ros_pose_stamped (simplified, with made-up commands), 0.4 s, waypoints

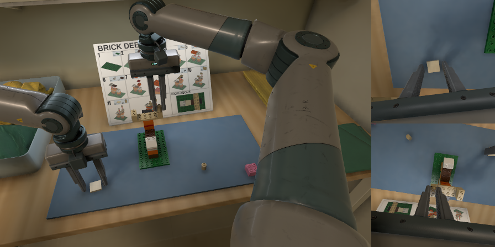R 642 -152 170, 0 0 -100, -10 99 0, 14. L 481 49 28, 0 0 -100, 24 -97 0, 47. Camera 94 -183 585, 74 -7 -67, -10 -100 -1
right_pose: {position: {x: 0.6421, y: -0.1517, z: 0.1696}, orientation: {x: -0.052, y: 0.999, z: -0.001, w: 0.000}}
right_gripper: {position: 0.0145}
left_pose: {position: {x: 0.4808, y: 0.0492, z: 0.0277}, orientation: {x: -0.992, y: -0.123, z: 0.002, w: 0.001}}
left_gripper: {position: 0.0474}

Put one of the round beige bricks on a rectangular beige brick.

right_pose: {position: {x: 0.6422, y: -0.1514, z: 0.1686}, orientation: {x: -0.052, y: 0.999, z: -0.001, w: 0.001}}
right_gripper: {position: 0.0000}
left_pose: {position: {x: 0.4806, y: 0.0491, z: 0.0238}, orientation: {x: -0.993, y: -0.119, z: 0.002, w: 0.001}}
left_gripper: {position: 0.0324}
